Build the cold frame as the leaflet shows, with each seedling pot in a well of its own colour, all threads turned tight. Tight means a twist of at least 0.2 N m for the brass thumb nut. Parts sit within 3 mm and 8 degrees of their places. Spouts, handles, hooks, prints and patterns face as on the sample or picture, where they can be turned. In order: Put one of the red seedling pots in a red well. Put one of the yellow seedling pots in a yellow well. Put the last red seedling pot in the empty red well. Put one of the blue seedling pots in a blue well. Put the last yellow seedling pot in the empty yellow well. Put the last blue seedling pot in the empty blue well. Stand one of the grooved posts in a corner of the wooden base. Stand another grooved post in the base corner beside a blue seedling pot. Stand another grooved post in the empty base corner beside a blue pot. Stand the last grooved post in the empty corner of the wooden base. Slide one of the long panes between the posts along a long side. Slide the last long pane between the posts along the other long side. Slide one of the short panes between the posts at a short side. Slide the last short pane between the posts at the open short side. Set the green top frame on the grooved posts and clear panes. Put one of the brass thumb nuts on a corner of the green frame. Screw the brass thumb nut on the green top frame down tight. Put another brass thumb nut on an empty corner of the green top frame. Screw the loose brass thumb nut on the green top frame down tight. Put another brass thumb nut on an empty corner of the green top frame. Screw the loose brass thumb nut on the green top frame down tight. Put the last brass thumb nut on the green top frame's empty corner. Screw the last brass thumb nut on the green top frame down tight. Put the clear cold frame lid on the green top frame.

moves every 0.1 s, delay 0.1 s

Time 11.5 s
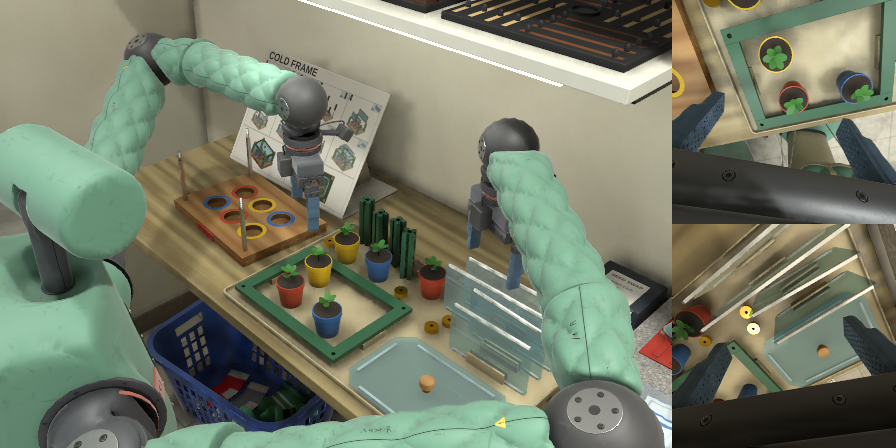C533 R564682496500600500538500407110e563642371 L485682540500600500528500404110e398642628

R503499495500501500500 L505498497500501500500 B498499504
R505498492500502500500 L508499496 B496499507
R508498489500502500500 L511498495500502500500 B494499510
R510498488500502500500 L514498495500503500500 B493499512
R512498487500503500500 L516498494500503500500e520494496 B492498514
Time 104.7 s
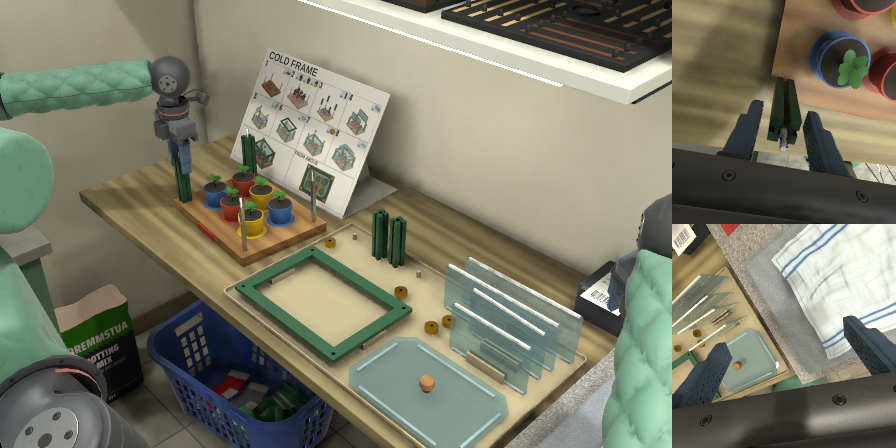C533 R596655421515594531540523411110e535654301 L412699618500600500562500422040e288657595

L521454490500502500500e527481511
L532464485500506500500e537480514
L539475481500512500500e541478514
L540484480500516500500
L536491482500518500500
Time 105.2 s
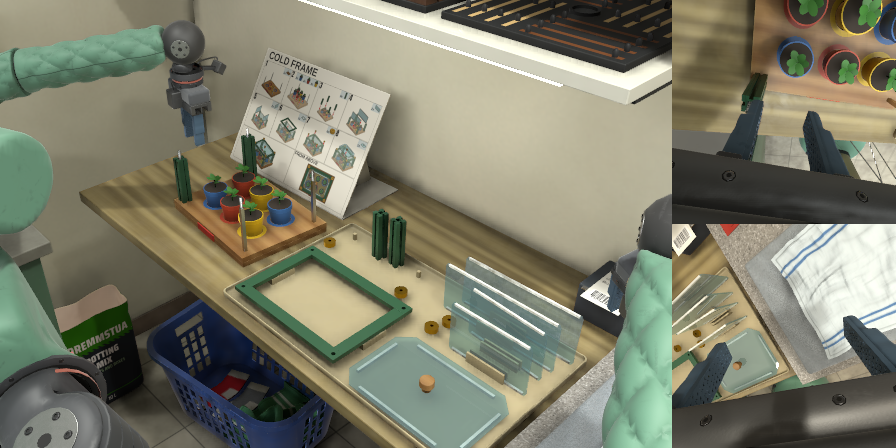C533 R596656421515594531540523411110e535654301 L426681611500600500552500414040e304647601

L534497483500518499500
L534499483500519499500
L534500483500519500500
L534502483500519500500e540490507
L534502484500518499500e539491506
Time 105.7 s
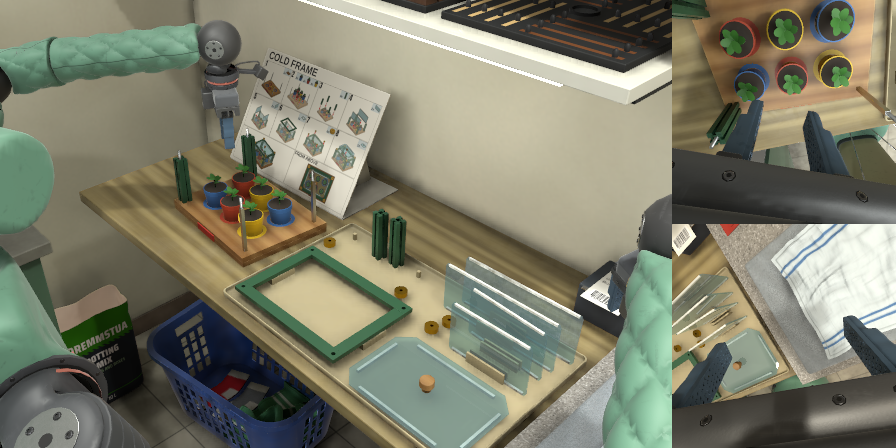C533 R596655421515594531540523411110e535654300 L445680603500600500520500402040e322642606

L534502484500518499500e539493505
L533503484500518500500e540496505
L534504483500519500500e541497504
L534503484500519499500e542495502
L534503484500519499500
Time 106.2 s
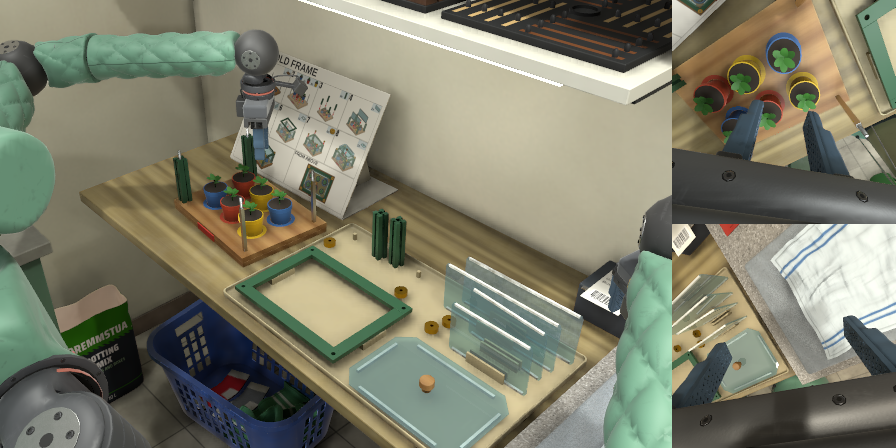C533 R596656421515594531540523411110e535654300 L464682594500600500487500401040e341638608

L534502484500518499500
L533503484500518499500
L533503483500519500500
L533503484500519500500e542499497
L534503483500519499500e543497495
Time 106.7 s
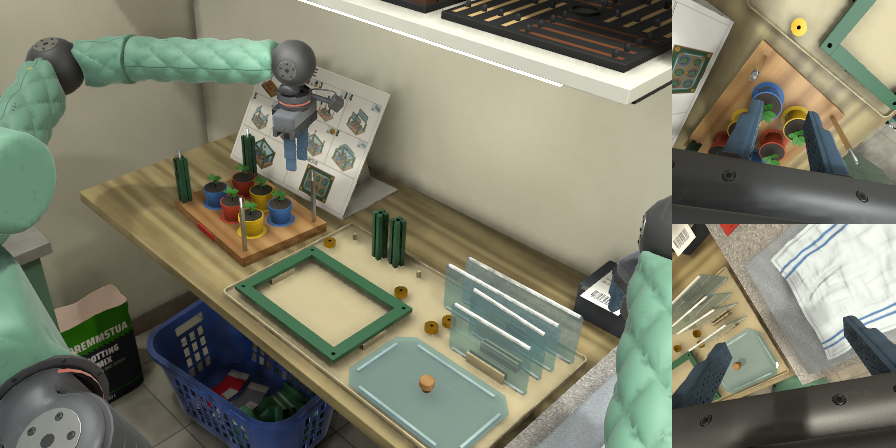C533 R596656421515594531540523411110e535654300 L483684586500600500454499411040e360638608

L534503484500518499500
L534504483500518500500
L533504484500518500500
L535505483500519499500e544504491
L536507483500518499500e543505490
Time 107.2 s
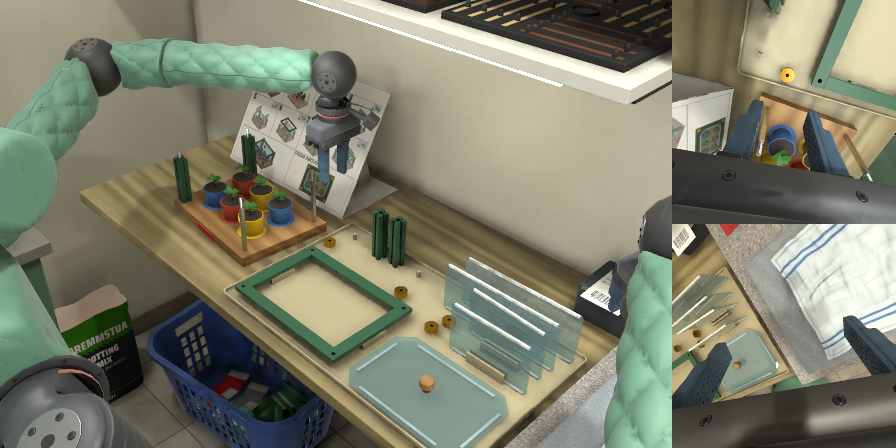C533 R596656421515594531540523411110e535654300 L502687577499600499427499432040e380638605

L538509482500516499500e546506488
L539513481500512499500e548508486
L532516485501507499500
L519515491
L507510496500501499500
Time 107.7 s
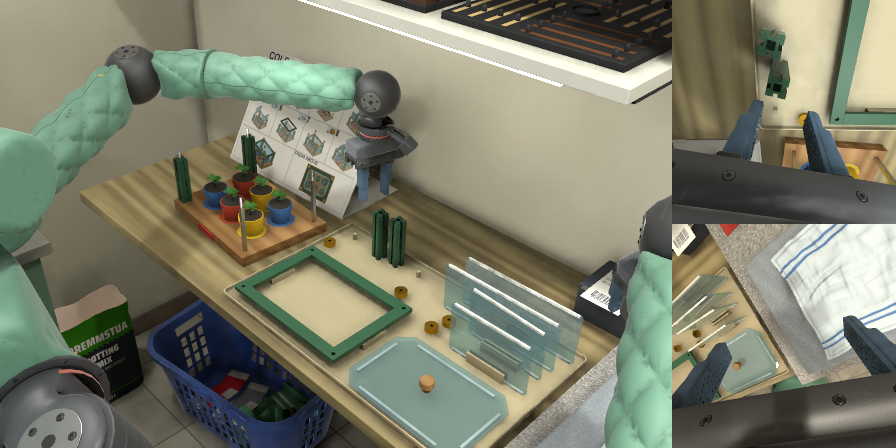C533 R596656421515594531540523411110e535654300 L521694569500600500414500449040e398640600

hold
L499500500
hold
hold
L499507501
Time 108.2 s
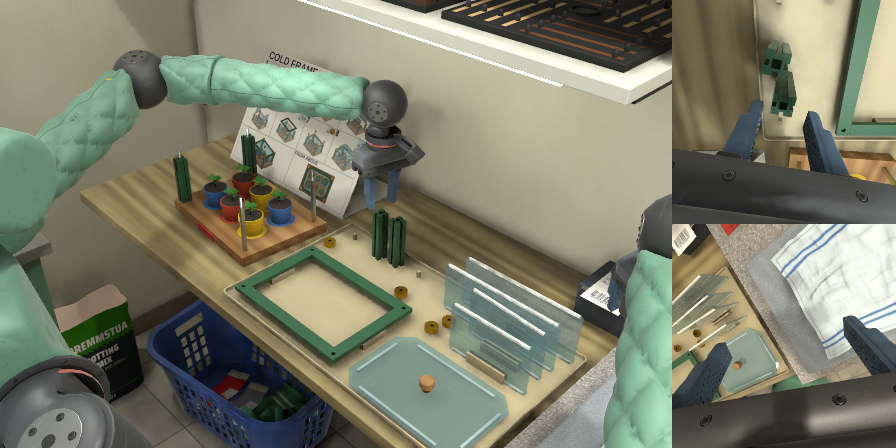C533 R596655421515594531540523411110e535654300 L522696568501600500414500450040e399641600

L499516501500500501500
L498526501
L499529501e509515499
L498526501e508513499
L498517500e506510499
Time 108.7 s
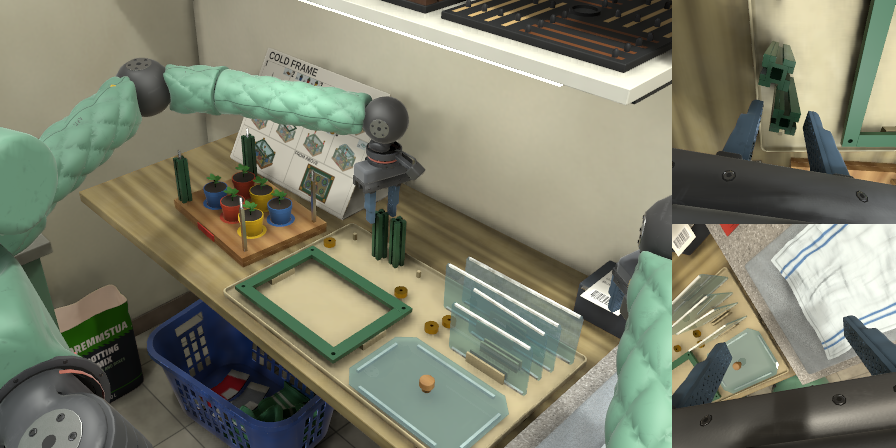C533 R596656421515594531540523411110e535654300 L523707569499600500414499450040e400647600

L498508499
hold
L499499500
hold
hold
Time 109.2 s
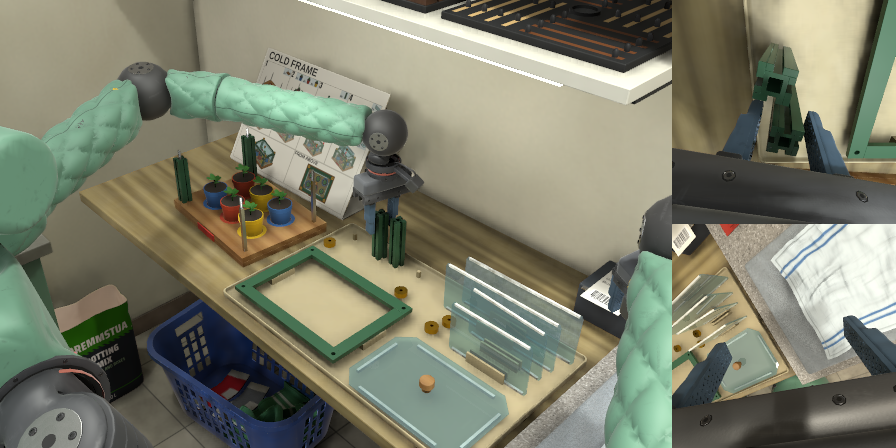C533 R596656421515594531540523411110e535654300 L522711569500600500414500450040e400648600

hold
L498498500500500499460
hold
hold
hold
hold
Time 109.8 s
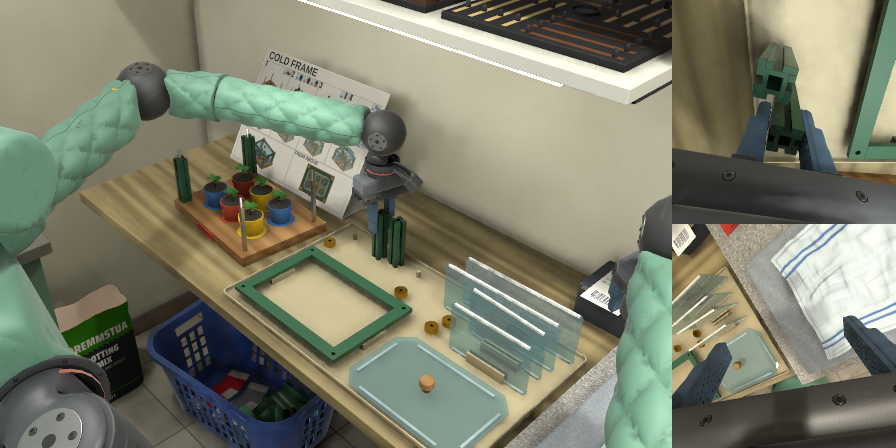C533 R596656421515594531540523411110e535654300 L522711569500600500414500450023e399648601

hold
L499494500
L499487500
L499477500
L498468500
L494459503e502482496
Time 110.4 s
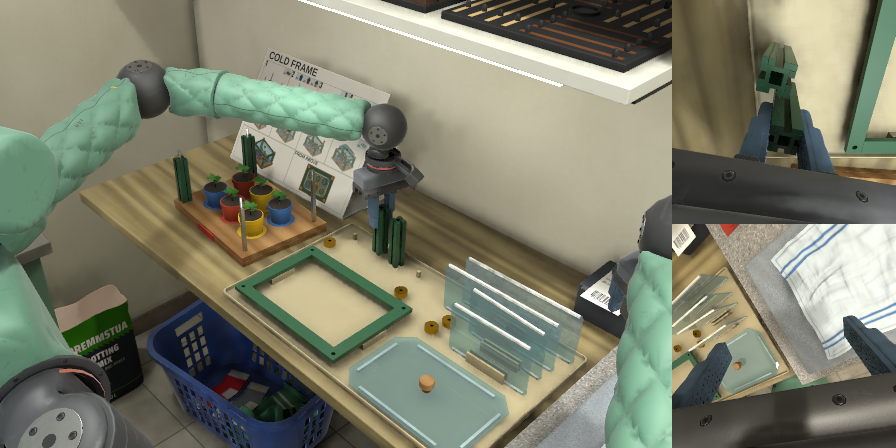C533 R596656421515594531540523411110e535654300 L522705569500600500414500450023e399645600

L490451507
L483448512500499500500
L476452516500497500500
L469459522500496500500e479485504
L465465526500495501500e472489506
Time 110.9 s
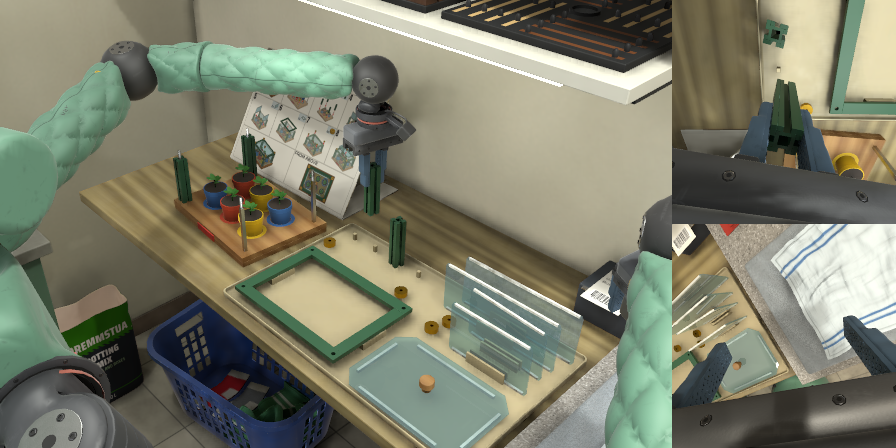C533 R596656421515594531540523411110e535654300 L515681574501600500415501447023e388635602

L461470529500495500500e469493507
L459477530500495500500e465498508
L457482531500495500500e466499507
L459490529500495501500e467504507
L467498523500496500500e476505505
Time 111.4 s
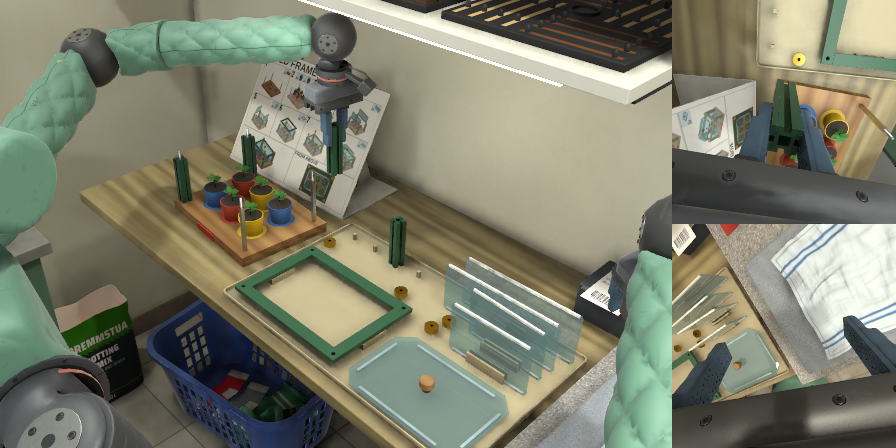C533 R596656421515594531540523411110e535654300 L494669589500600500420500440023e367632606

L480507514
L491509506
hold
hold
L498498500500500500500
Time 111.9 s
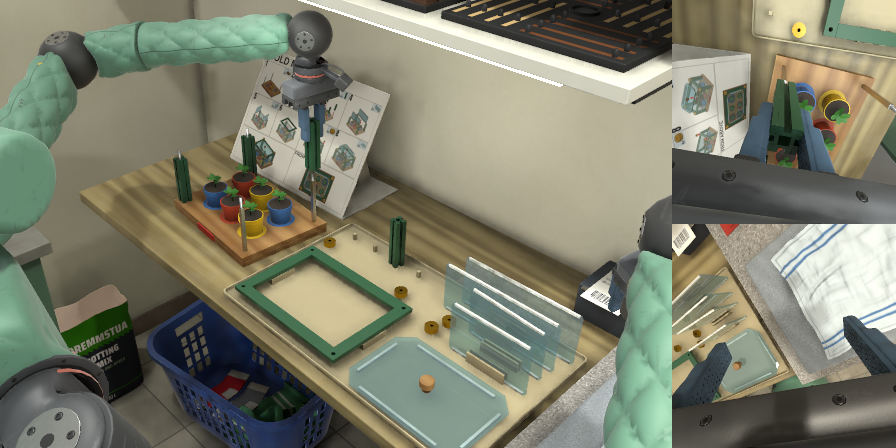C533 R596656421515594531540523411110e535654300 L487672594500600500422500438023e362634607

hold
hold
L498503501
L498507501
L498509501
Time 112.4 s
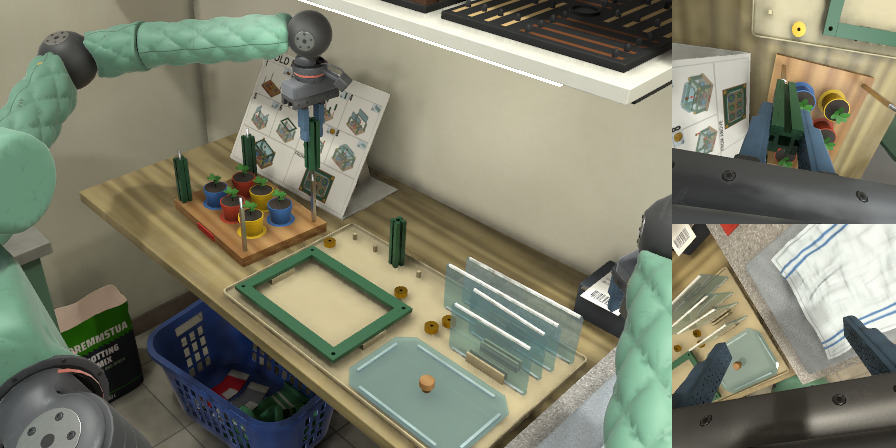C533 R596656421515594531540523411110e535654300 L487673595500600500422500438023e361635607

L498508501
L498508500
L498508500
L498509500
L498510500
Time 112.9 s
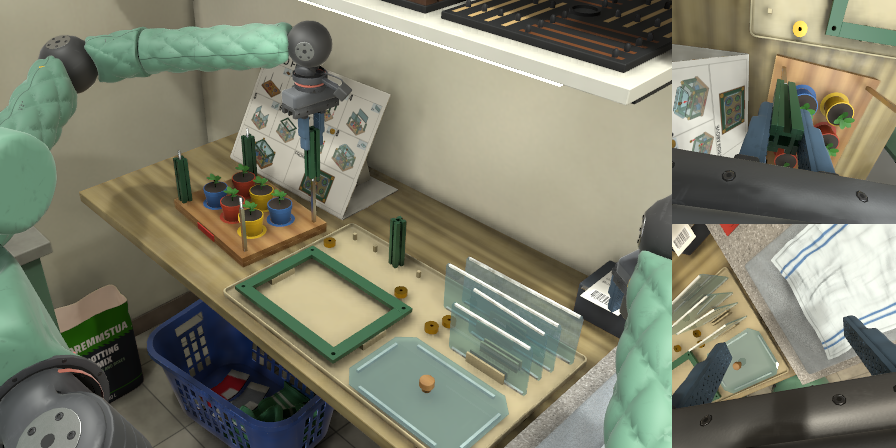C533 R596656421515594531540523411110e535654300 L487678595500600500422500438023e361638607

L499512500
L499516500e505507501
L498523500e506508501
L498528500e505512502
L499531500e506514502
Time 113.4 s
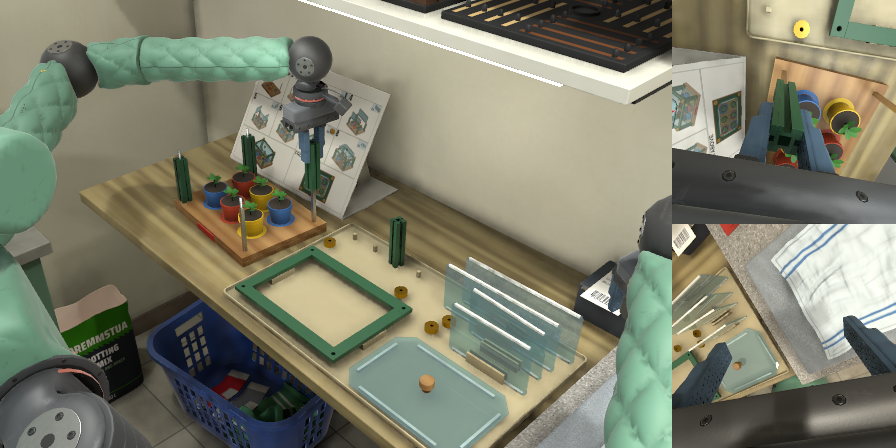C533 R596656421515594531540523411110e535654300 L487687595500600500422500438023e360641608

L499531500
L498531500
L498527500
L498521500
L499513500
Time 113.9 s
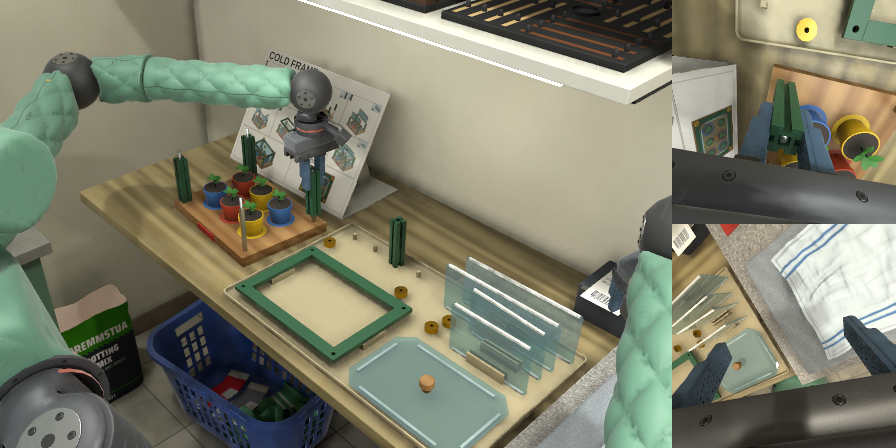C533 R596656421515594531540523411110e535654300 L487704595500600500422500438023e360648609

L499505500
hold
hold
L498500500500500500517
hold
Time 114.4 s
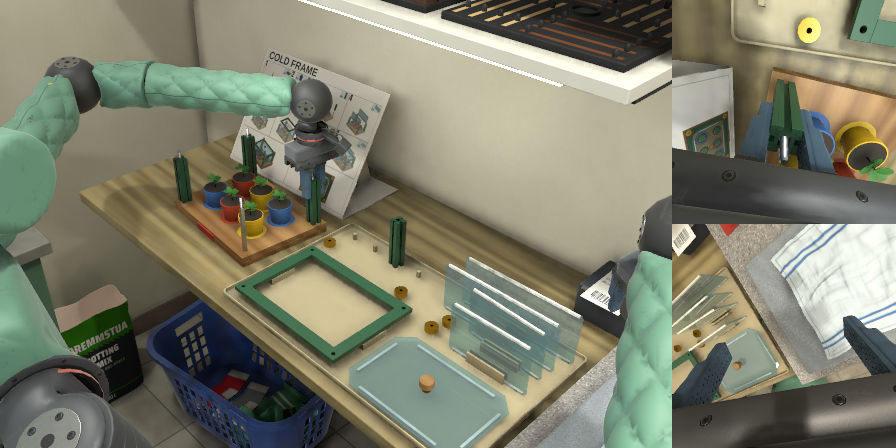C533 R596656421515594531540523411110e535654300 L487706595500600500422500438037e360649609

hold
hold
L499493500
L499484500e507492498
L500473499
L501465497
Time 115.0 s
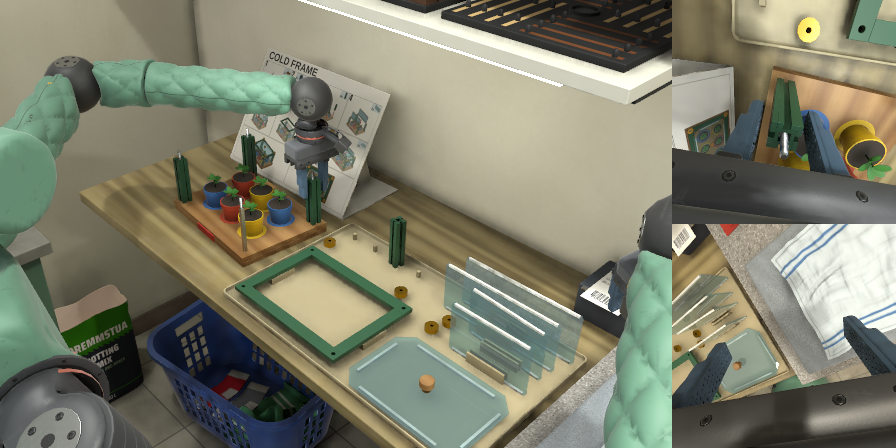C533 R596656421515594531540523411110e535654300 L487703595500600500422500438040e360646609

L507468493500496500500
L516477487500490500500
L521486484500486500500e530492495
L520493484500483500500e528494495
L517496486500481500500e525495495
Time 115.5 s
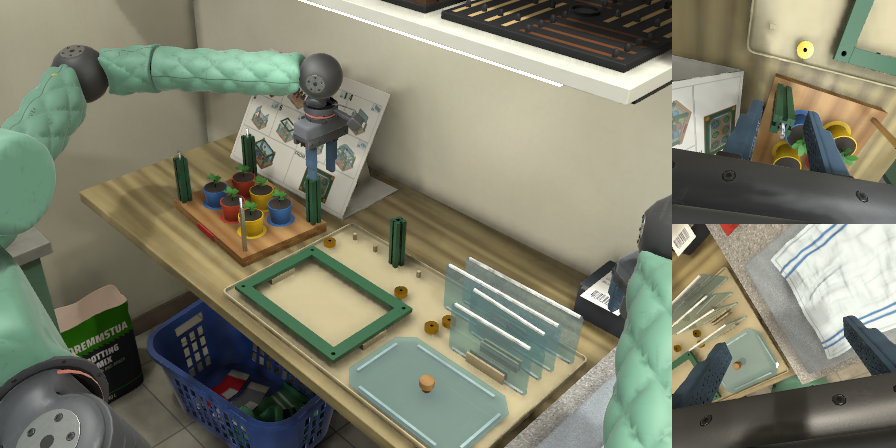C533 R596656421515594531540523411110e535654300 L495690589500600500434500425040e369640607

L516499486500480500500e524498495
L515499487500481499500e523498495
L516500486500481500500e525498494
L516499487500481500500e525499494
L516500487500481500500e526498493
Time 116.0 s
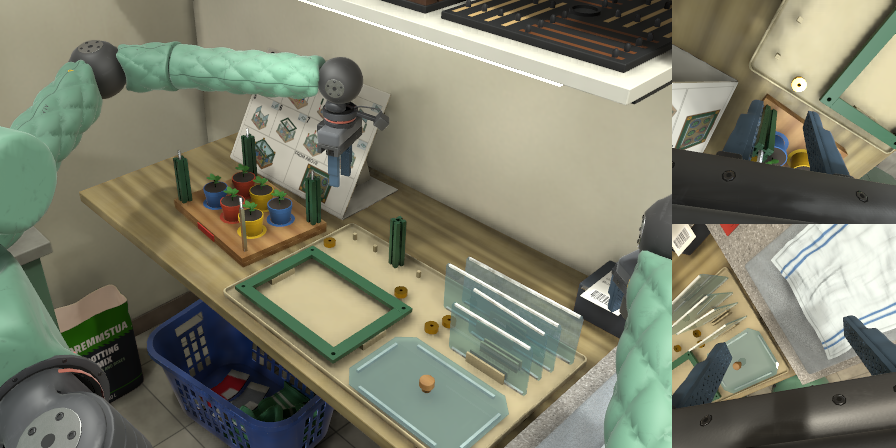C533 R596656421515594531540523411110e535654300 L503691582500600500461500408040e380638605

L516501487500481499500
L517501486500481499500
L516501487500481500500
L516501487500482500500
L516502486500481500500e526499491
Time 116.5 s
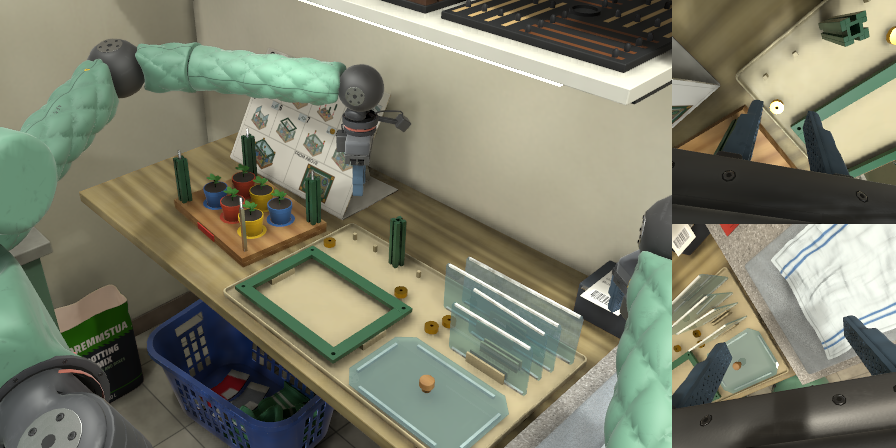C533 R596656421515594531540523411110e535654300 L513692575500600500495500400040e390637602

L516502486500481499500e524498491
L515501487500481499500e524499491
L515502487500481500500e526501490
L517502486499481500500e527501489
L519503484500482500500
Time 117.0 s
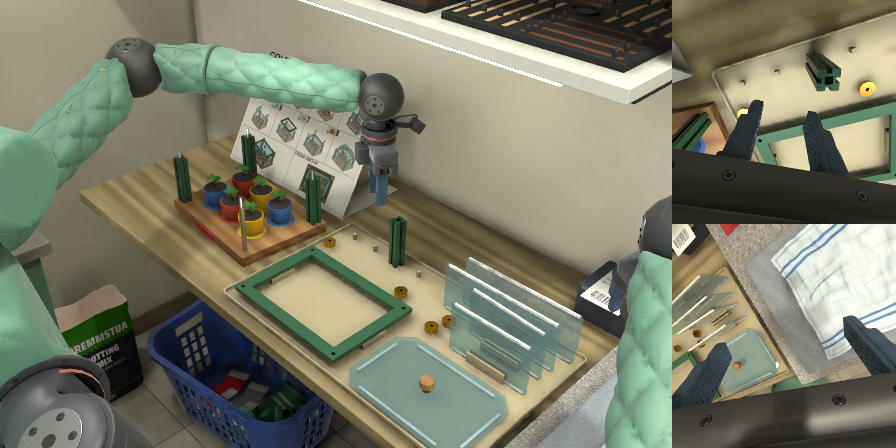C533 R596656421515594531540523411110e535654300 L522694568500600500530500405040e400634597

L518503485500485499500
L516505486500491499500
L510504491500496500500
L504501496500498500500
hold
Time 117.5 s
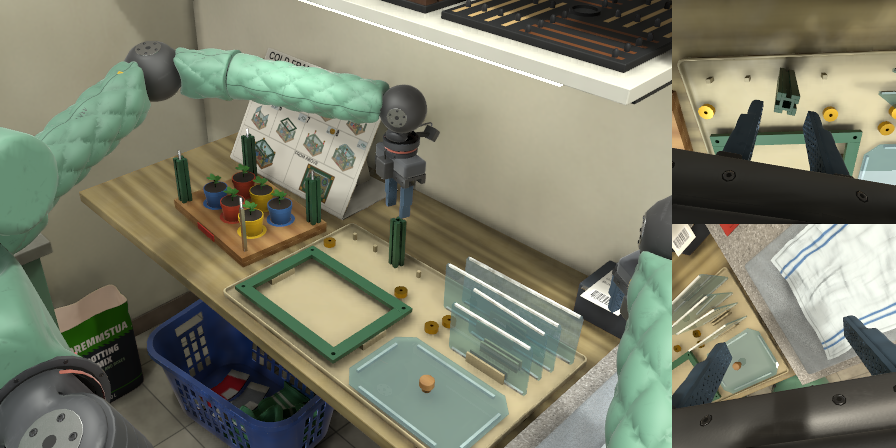C533 R596656421515594531540523411110e535654300 L531696562500600500548500412040e408635594

hold
hold
L499507500
L499516500
L499527500500500499500e508516500
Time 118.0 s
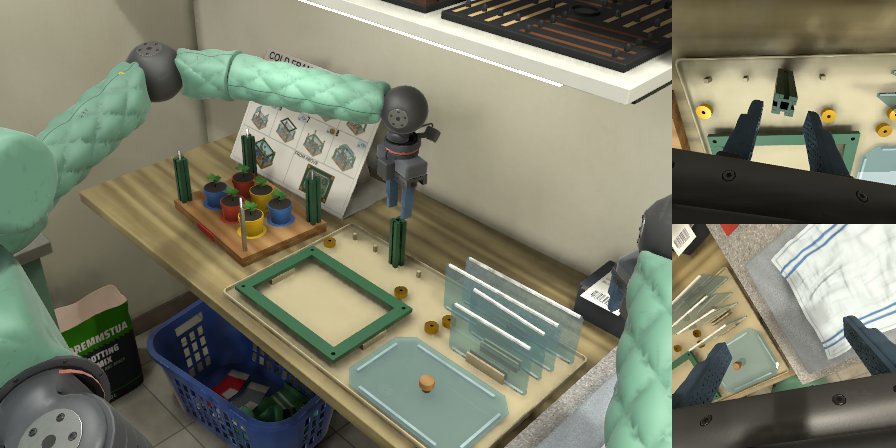C533 R596656421515594531540523411110e535654300 L531699562500600500548500412040e408637594

L499530500e508517500
L498526500e508514499
L498516500
L498507500
hold
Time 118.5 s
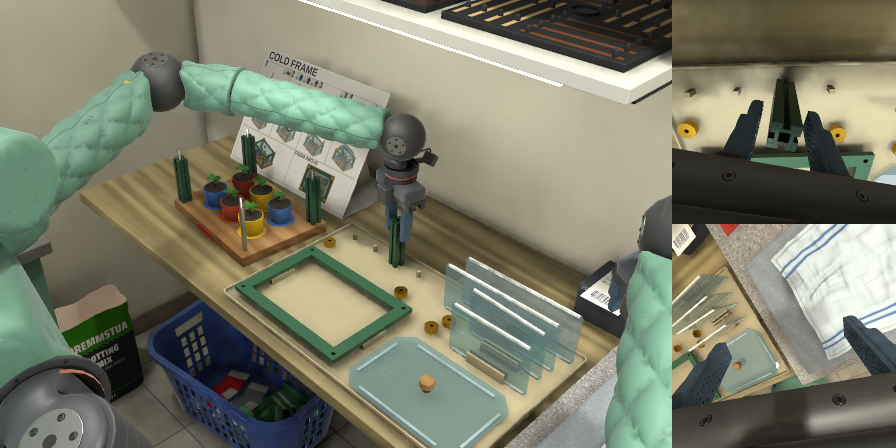C533 R596656421515594531540523411110e535654300 L531711562501600500548500412040e408641595

hold
hold
L499499500500500500460
hold
hold
hold
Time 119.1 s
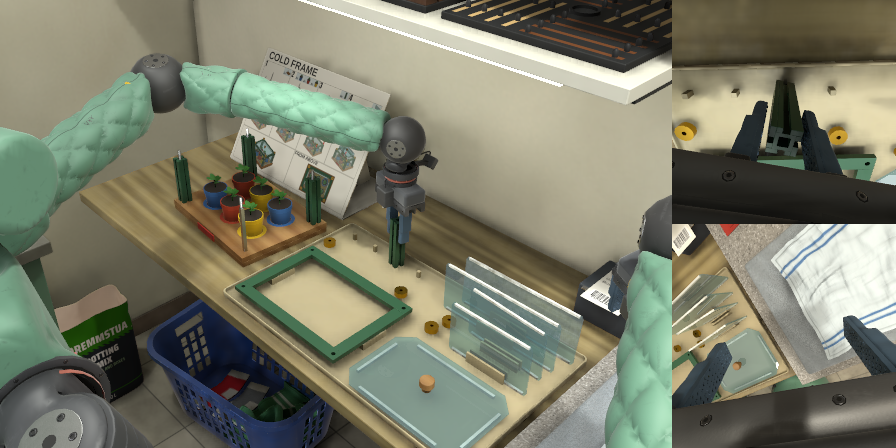C533 R596656421515594531540523411110e535654300 L531711562501600500548500412023e408641595

hold
hold
L498498500500493500500
L498498500500479500500
L498495501500477500500
L499490500500487500500
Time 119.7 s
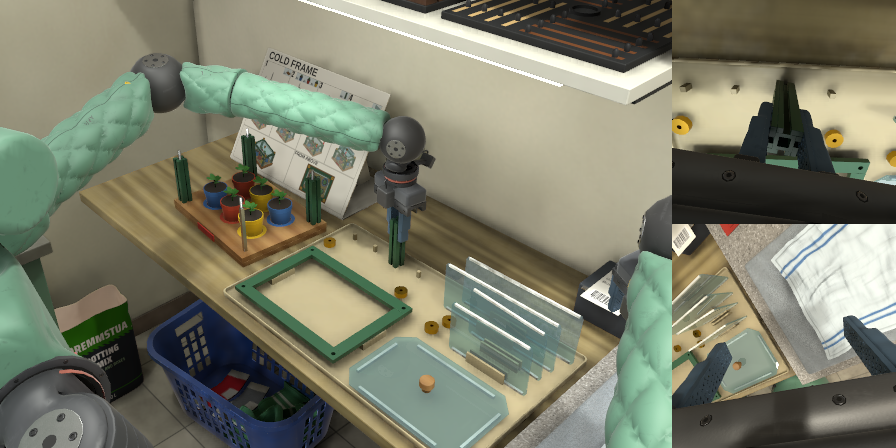C533 R596656421515594531540523411110e535654300 L531711562500600500563500423023e408641595

L499486500e506495496
L499485500
L499488500
hold
hold
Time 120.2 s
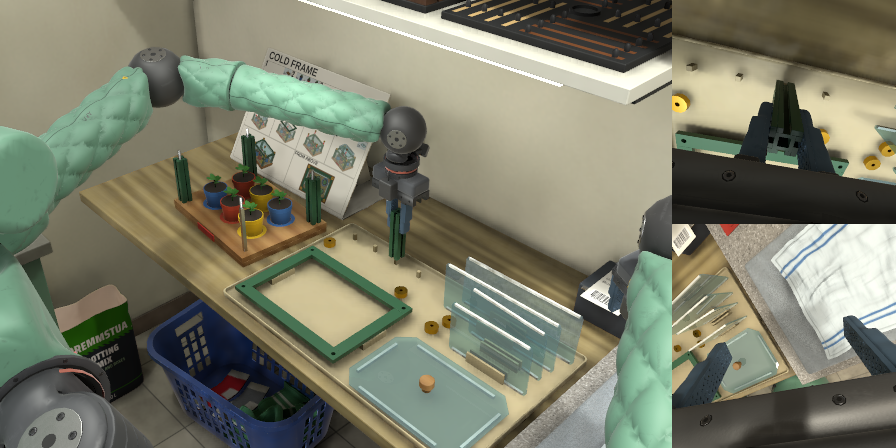C533 R596656421515594531540523411110e535654300 L531706562500600500568500427023e408638595

L498498501
hold
L498498500
hold
L498496500
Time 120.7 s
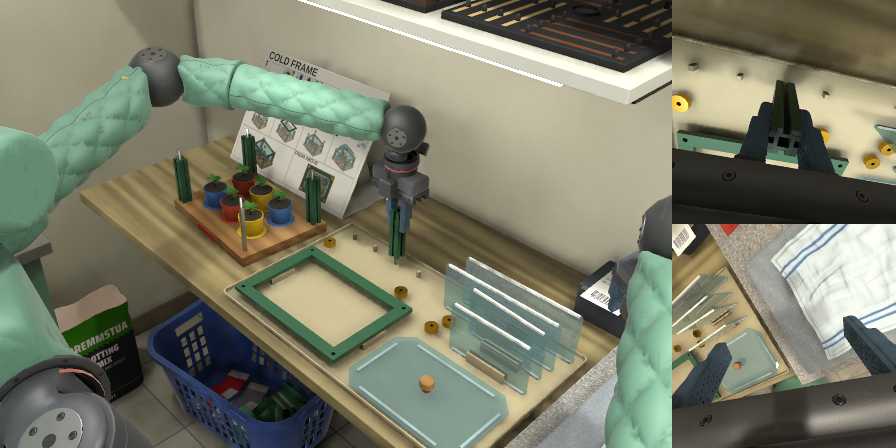C533 R596656421515594531540523411110e535654300 L531706562500600500568500427023e408638595

L497492500
L492479501
L485467501
L473460502e482484504
L463462503e474484507
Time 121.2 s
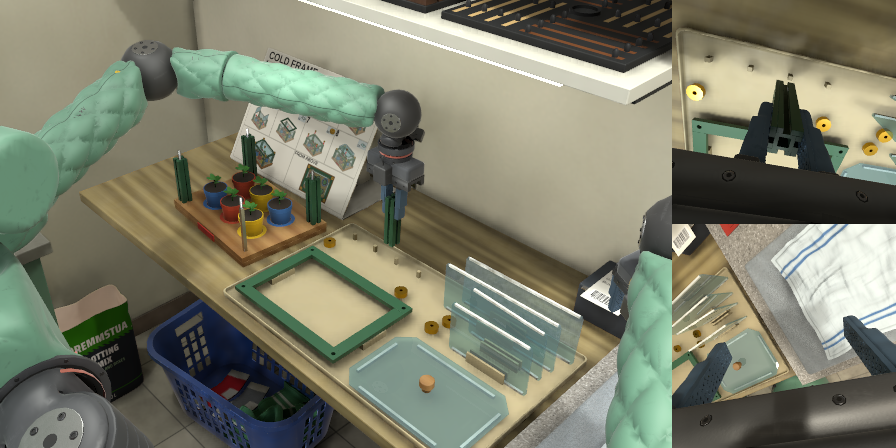C533 R596656421515594531540523411110e535654300 L525694562501600500568500427023e402633596

L455465504499501500500e468487509
L452470504e465491510
L449475504500502501500e462494510
L448477504500502501500e461496510
L447480504500502501500e459498509
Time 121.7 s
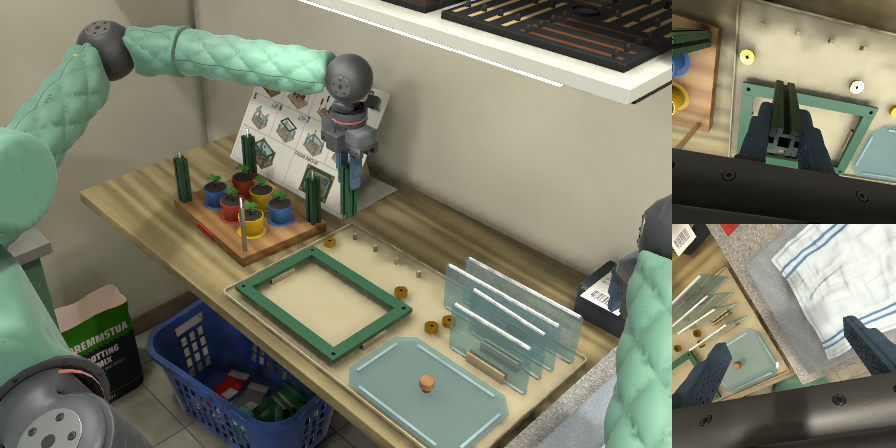C533 R596656421515594531540523411110e535654300 L500679564501600500566500425023e379626602

L447481504e458499508
L445483504500502500500e456501507
L446484504e456502506
L445485504499502501500e455505505
L444487504499502501500e455506503
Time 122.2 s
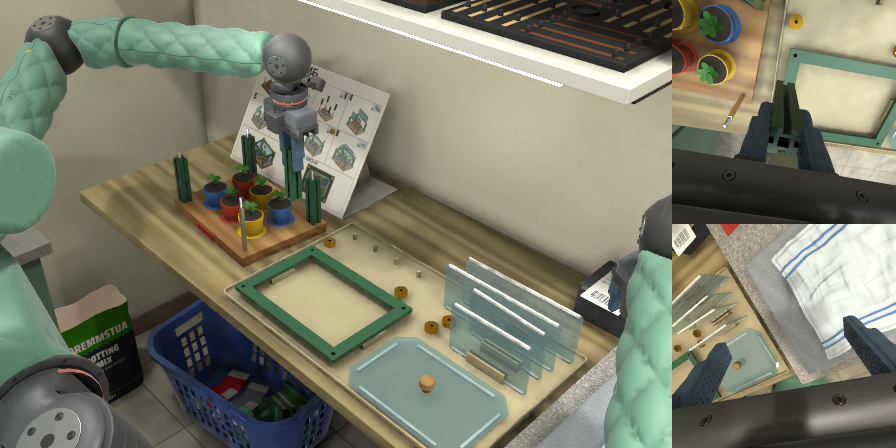C533 R596655421515594531540523411110e535654300 L473671565501600500564499423023e352626605

L446491505
L452496504
L464503503500501501500
L479508501
L491506500
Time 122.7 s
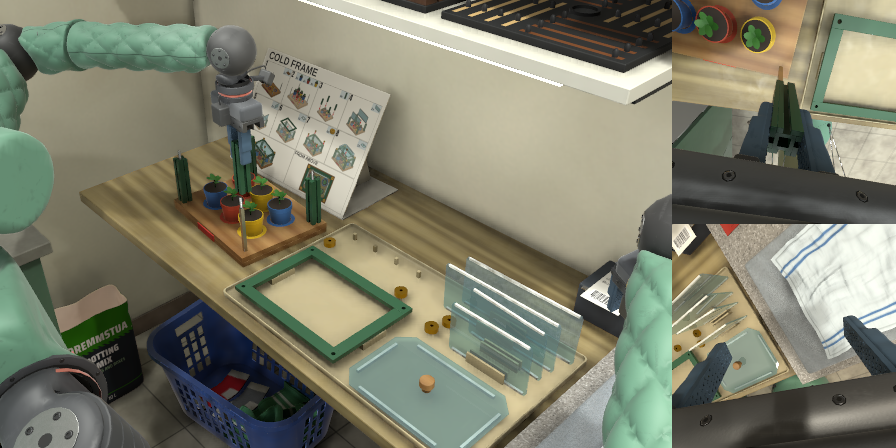C533 R596655421515594531540523411110e535654300 L452671567500600500562500422023e333631605

hold
hold
hold
hold
hold
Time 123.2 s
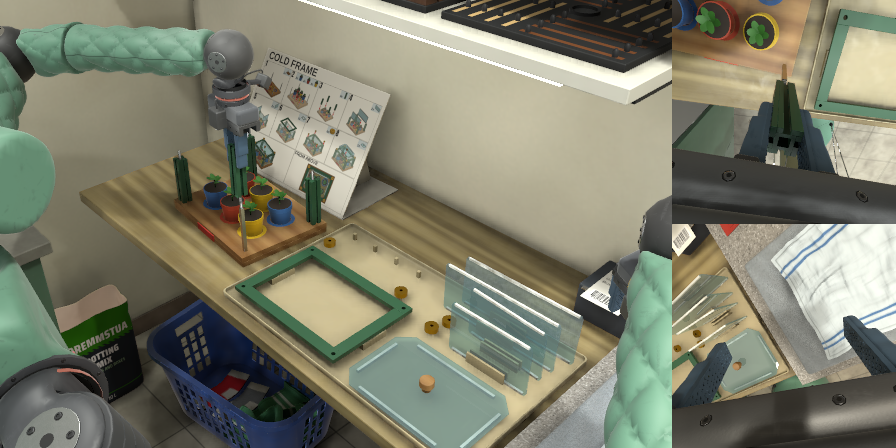C533 R596656421515594531540523411110e535654300 L451671567500600500562500422023e332632605

L499499501
L499500501
hold
L498499500
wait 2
L499502500500500499500
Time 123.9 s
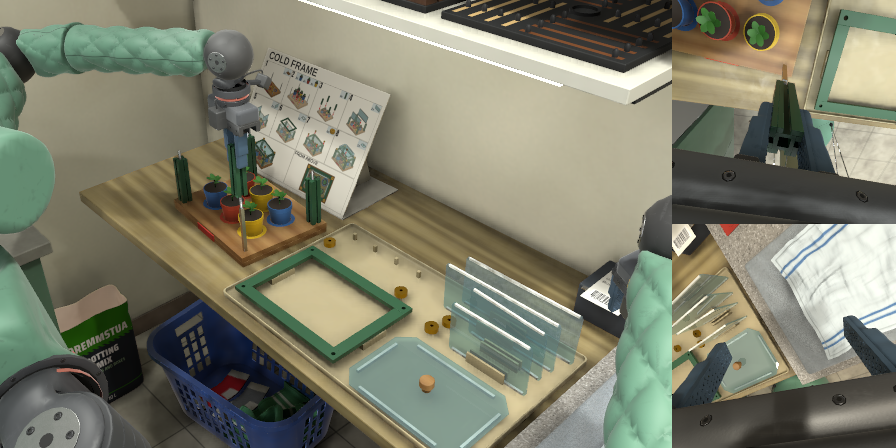C533 R596656421515594531540523411110e535654300 L452672567500600500562500422023e332632605

L499506499
L498509500
L498509500
L499509500
L499508500e504501501
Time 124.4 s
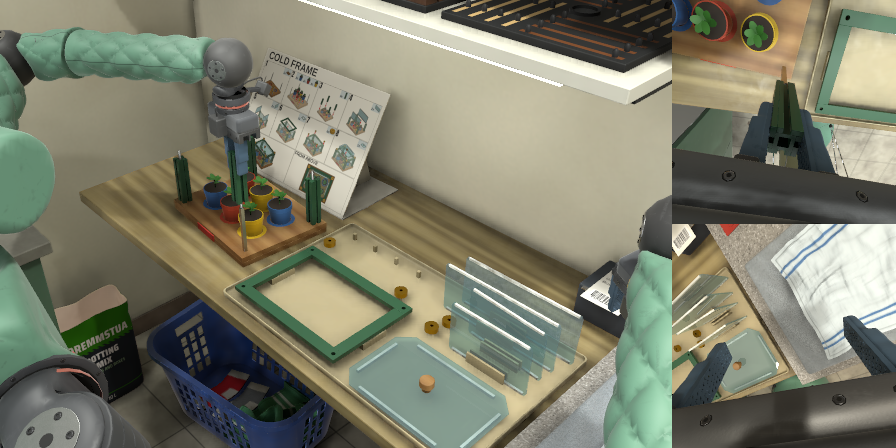C533 R596656421515594531540523411110e535654300 L452676567501600500562500422023e331634606

L499509500
L498509500
L498512500
L498516500
L499523500
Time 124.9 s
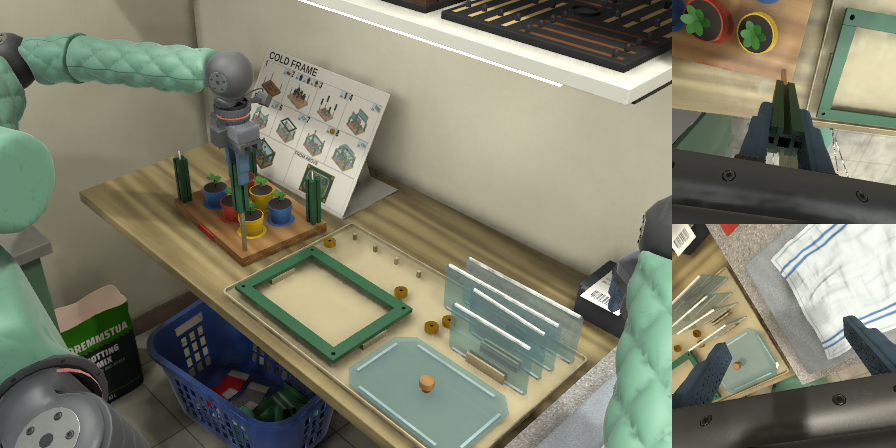C533 R596656421515594531540523411110e535654300 L452683567500600500562500422023e331636606

L499528500
L499531500e504511503
L498532500e505509502
L498530500
L498527500
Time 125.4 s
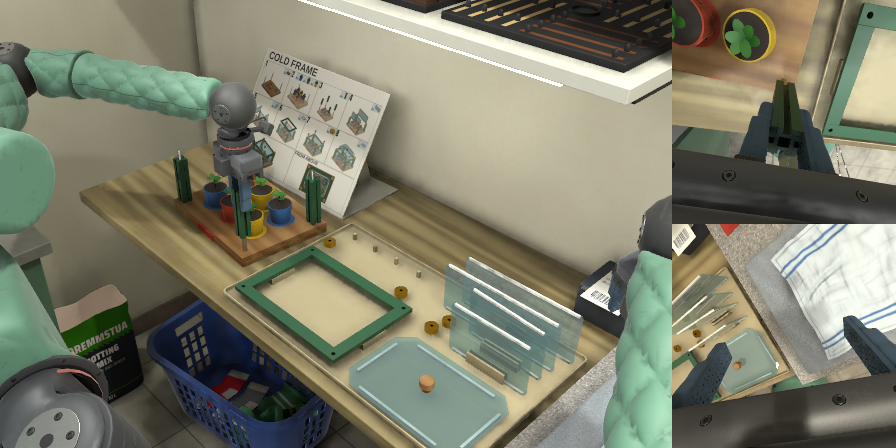C533 R596656421515594531540523411110e535654300 L452699567500600500562500422023e332641607

L499522500
L499514501
L499505500
hold
hold
